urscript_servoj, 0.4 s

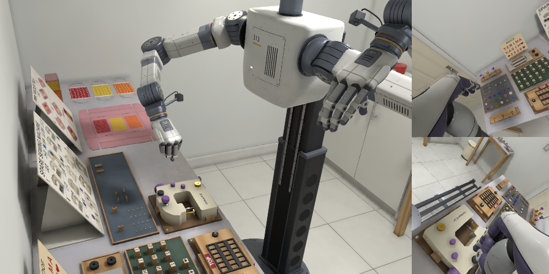R joints 62 43 -84 107 89 -54 -41, 428 -68 171, 0 -2 -100, -11 99 -2, 0, tips 21 44 80, 17 47 124, 6 43 74, -10 40 66, -22 39 60. L joints -49 74 100 122 96 -102 17, 320 473 535, 0 0 -100, -100 0 0, 96, tips 15 12 123, 21 -106 124, 4 -106 125, -13 -107 122, -28 -104 102. Torso joints 836. Base. Camera 939 921 859, -48 -74 -48, -85 53 4
servoj([1.0804, 0.7560, -1.4722, 1.8718, 1.5565, -0.9355, -0.7079]) # right
rq_move(255) # right
set_thumb([0.021, 0.044, 0.080]) # right
set_index([0.017, 0.047, 0.124]) # right
set_middle([0.006, 0.043, 0.074]) # right
set_ring([-0.010, 0.040, 0.066]) # right
set_little([-0.022, 0.039, 0.060]) # right
servoj([-0.8612, 1.2995, 1.7448, 2.1216, 1.6799, -1.7801, 0.2901]) # left
rq_move(0) # left
set_thumb([0.015, 0.012, 0.123]) # left
set_index([0.021, -0.106, 0.124]) # left
set_middle([0.004, -0.106, 0.125]) # left
set_ring([-0.013, -0.107, 0.122]) # left
set_little([-0.028, -0.104, 0.102]) # left
set_torso([0.836])
set_base([0.000, 0.000, 0.0000])

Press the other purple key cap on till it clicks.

servoj([1.0087, 0.7686, -1.4470, 1.8171, 1.6428, -0.8841, -0.8403]) # right
set_index([0.017, 0.048, 0.125]) # right
set_middle([0.006, 0.043, 0.075]) # right
set_ring([-0.010, 0.040, 0.067]) # right
servoj([-0.8609, 1.3003, 1.7457, 2.1241, 1.6804, -1.7809, 0.2931]) # left
set_base([0.000, 0.000, -0.0002])
